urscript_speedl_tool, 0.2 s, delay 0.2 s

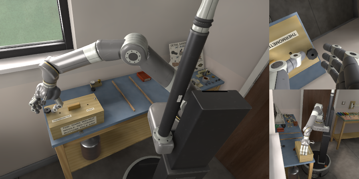R -409 719 654, -29 96 -1, -96 -29 -5, 49, tips 0 -38 176, 30 34 178, 0 34 178, -30 34 178. Base. Camera 866, 7 63 77, 99 -11 0

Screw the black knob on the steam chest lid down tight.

speedl(in_tool([0.000, -0.004, 0.018, 0.47, 0.05, -0.38]), a=5)
rq_move(195)
set_thumb([0.000, 0.014, -0.002])
set_index([0.000, -0.011, 0.000])
set_middle([0.000, -0.007, 0.000])
set_ring([0.000, -0.007, 0.000])
set_base([0.000, 0.000, 0.00])
